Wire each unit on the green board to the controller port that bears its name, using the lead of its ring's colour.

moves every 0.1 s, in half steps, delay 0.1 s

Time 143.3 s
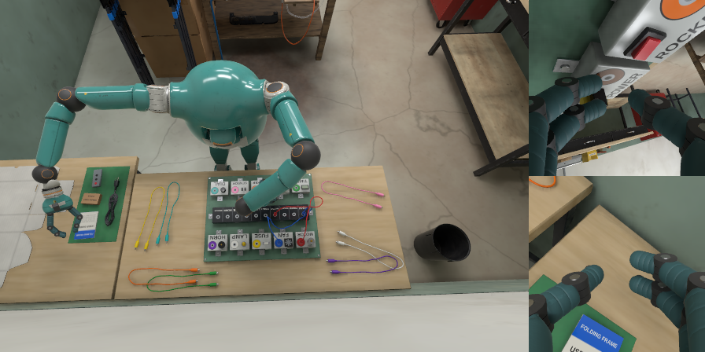C568 R304747292519558421426456450021t500480646i512519647m488518646e308697410 L503768344545570555449471581020t500518645i512479647m488483647e527679341

Lt500499500i500505499
L500498500
hold
hold
L497488497
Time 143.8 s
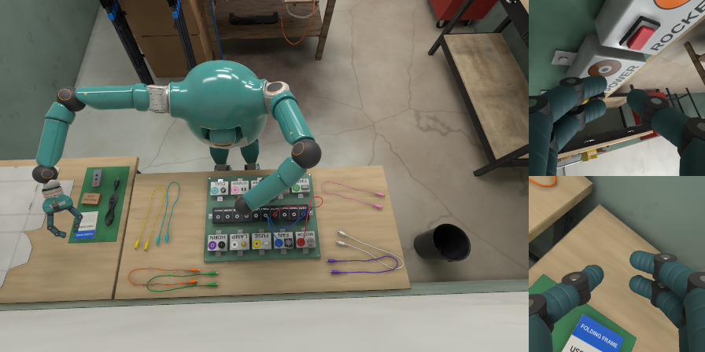C568 R304747292519558421426456450021t500480646i512519647m488518646e308697410 L503766344545570555449471581017t500517645i512484647m488483647e527678342

L493468492
L489446487
L484430482
L484422482e492458513
L484420484e490460516
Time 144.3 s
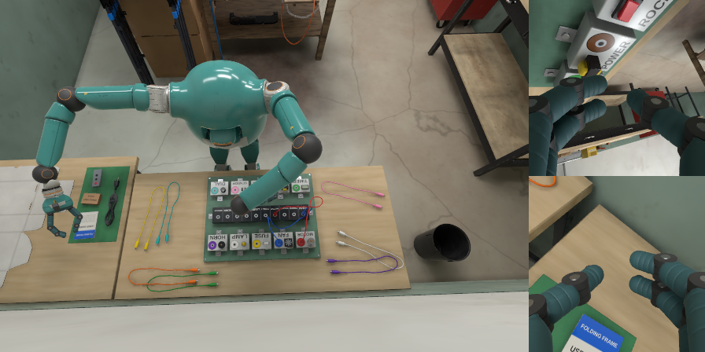C568 R304747292519558421426456450021t500480646i512519647m488518646e308697410 L500753341545571554449471581016t500517645i512484646m488483647e527673343

L491428490e494466515
L496442495
L499464498
hold
L500496500
